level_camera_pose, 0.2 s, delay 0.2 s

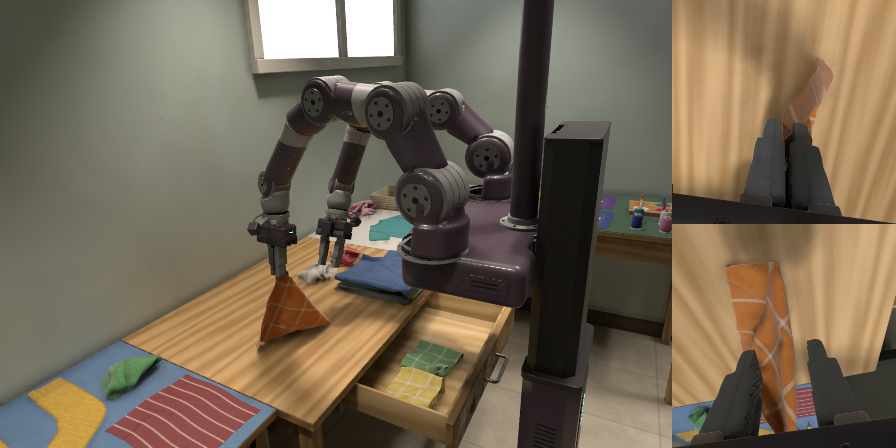R -55 516 1184, -22 91 -36, 83 -2 -56, 37. L -178 464 1034, -6 100 -7, -79 0 61, 8. Base. Camera 1485, -2 32 95, 100 7 0
R486629546478591464583498444037 L455616508494600493421500561008 B500500500

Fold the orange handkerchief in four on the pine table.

R487627544474586456585499447037 L459604507497600496419500558005
